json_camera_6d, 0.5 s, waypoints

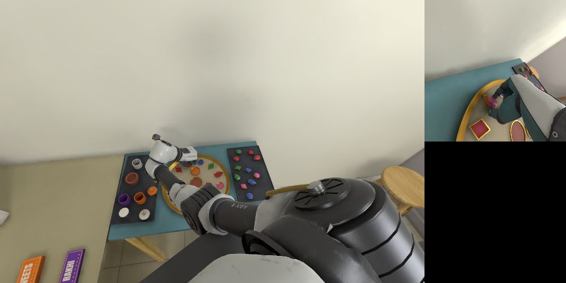R -113 101 889, 0 64 77, 79 -47 39, 9, tips 16 30 124, 15 64 125, 7 45 62, -10 42 56, -22 41 51. Base. Head -36 50. Camera 1547, 0 -64 -77
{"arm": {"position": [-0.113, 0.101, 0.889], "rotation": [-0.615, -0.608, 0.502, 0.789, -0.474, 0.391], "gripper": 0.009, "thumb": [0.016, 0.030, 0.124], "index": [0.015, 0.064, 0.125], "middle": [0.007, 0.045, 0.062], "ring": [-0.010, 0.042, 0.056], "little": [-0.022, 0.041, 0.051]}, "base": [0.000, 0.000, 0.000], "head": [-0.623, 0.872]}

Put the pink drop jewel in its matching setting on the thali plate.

{"arm": {"position": [-0.113, 0.097, 0.884], "rotation": [-0.615, -0.608, 0.503, 0.788, -0.473, 0.393], "gripper": 0.020, "thumb": [0.015, 0.022, 0.124], "index": [0.015, 0.072, 0.125], "middle": [0.007, 0.045, 0.064], "ring": [-0.010, 0.041, 0.058], "little": [-0.021, 0.041, 0.051]}, "base": [0.000, 0.000, 0.000], "head": [-0.623, 0.872]}
